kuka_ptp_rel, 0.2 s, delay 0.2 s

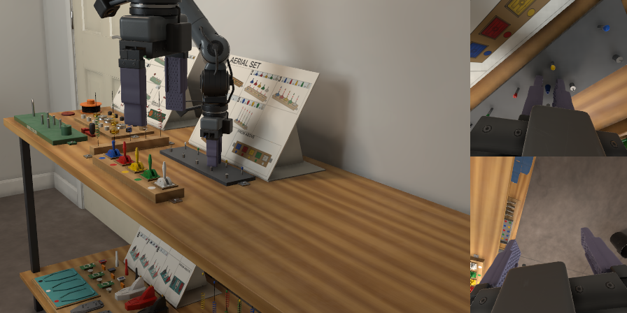R joints 16 0 -3 86 2 -101 1, 523 -226 1100, 0 0 -100, 0 -100 0, 94. L joints 10 40 -48 47 -36 -18 73, 286 457 808, 0 0 -100, 15 -99 0, 19. Torso joints 742. Base. Camera 928 -904 1268, -38 88 -29, 92 40 2

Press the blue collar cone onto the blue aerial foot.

L: GRIP(0.0)
